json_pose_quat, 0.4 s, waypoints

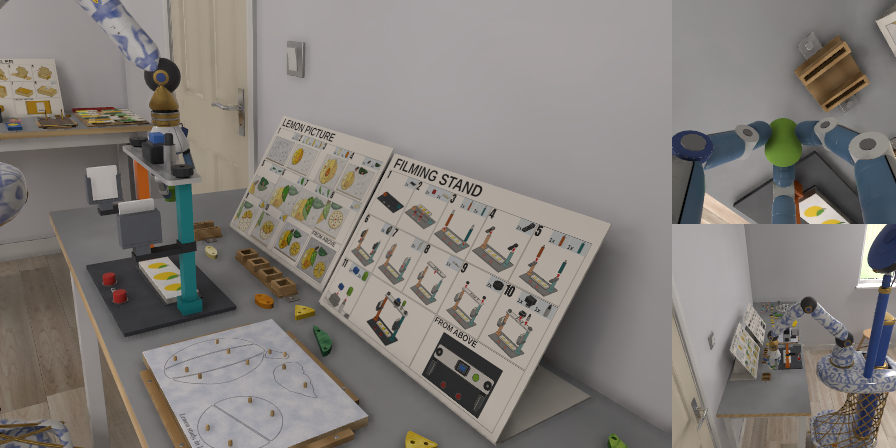R 510 -48 112, 1 -1 -100, 35 -94 1, 22, tips 0 -19 145, 16 9 145, -17 9 145. Base. Camera 167 -1270 476, 51 79 -33, 85 -53 4
{"arm": {"position": [0.510, -0.048, 0.112], "rotation": [0.004, 0.984, 0.180, 0.005], "gripper": 0.022, "thumb": [0.000, -0.019, 0.145], "index": [0.016, 0.009, 0.145], "middle": [-0.017, 0.009, 0.145]}, "base": [0.000, 0.000, 0.000]}

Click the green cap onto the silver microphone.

{"arm": {"position": [0.509, -0.101, 0.220], "rotation": [0.005, 0.999, -0.039, 0.001], "gripper": 0.007, "thumb": [0.000, -0.005, 0.139], "index": [-0.003, -0.001, 0.135], "middle": [0.002, -0.002, 0.134]}}
